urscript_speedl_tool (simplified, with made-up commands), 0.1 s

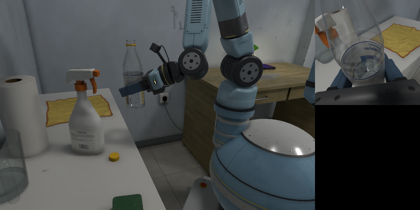R -93 232 659, -91 40 14, 17 4 98, 60. Camera 419, 1 40 92, 100 -2 0

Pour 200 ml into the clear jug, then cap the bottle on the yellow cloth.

speedl(in_tool([0.030, 0.166, 0.170, -0.22, 0.09, 0.02]), a=5)
rq_move(108)
